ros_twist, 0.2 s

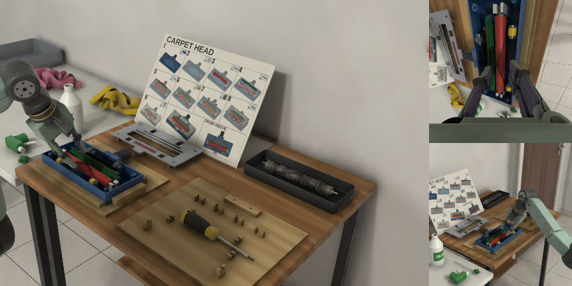R 597 255 87, 44 0 -90, -90 0 -44, 35. Base. Camera 20 -667 706, 68 55 -48, 65 -76 4

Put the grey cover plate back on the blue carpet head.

twist: {linear: {x: -0.004, y: 0.000, z: 0.006}, angular: {x: 0.00, y: 0.00, z: 0.00}}
gripper: {position: 0.035}
cmd_vel: {linear: {x: 0.000, y: 0.000}, angular: {z: 0.00}}
